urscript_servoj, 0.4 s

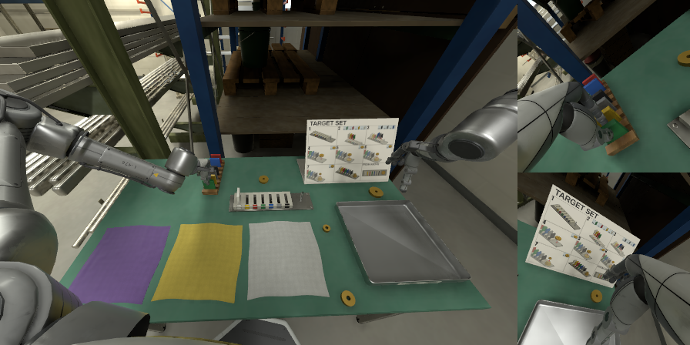R joints 68 86 -62 111 -111 66 -124, 594 -344 253, 0 0 -100, 99 -14 0, 104, tips 9 -10 133, 25 112 135, 7 113 135, -11 113 131. L joints 84 73 -122 119 22 -47 113, 611 327 77, 0 0 -100, -99 -17 0, 0, tips 17 -41 134, 17 -61 135, 7 -47 73, -11 -44 65. Torso joints 733. Base. Head 10 44. Camera 136 14 635, 71 13 -70, 18 -98 0
servoj([1.1925, 1.5044, -1.0752, 1.9419, -1.9398, 1.1455, -2.1696]) # right
rq_move(0) # right
set_thumb([0.009, -0.010, 0.133]) # right
set_index([0.025, 0.112, 0.135]) # right
set_middle([0.007, 0.113, 0.135]) # right
set_ring([-0.011, 0.113, 0.131]) # right
servoj([1.4703, 1.2734, -2.1363, 2.0765, 0.3866, -0.8184, 1.9805]) # left
rq_move(255) # left
set_thumb([0.017, -0.041, 0.134]) # left
set_index([0.017, -0.061, 0.135]) # left
set_middle([0.007, -0.047, 0.073]) # left
set_ring([-0.011, -0.044, 0.065]) # left
set_torso([0.733])
set_base([0.000, 0.000, 0.0000])
set_head([0.1760, 0.7684])

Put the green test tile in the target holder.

servoj([1.4949, 1.2869, -2.1359, 2.0949, 0.4147, -0.8242, 1.9599]) # left
set_thumb([0.019, -0.058, 0.128]) # left
set_index([0.020, -0.045, 0.129]) # left
set_middle([0.007, -0.048, 0.068]) # left
set_ring([-0.011, -0.046, 0.061]) # left
set_base([0.000, 0.000, 0.0003])
set_head([0.1756, 0.7714])
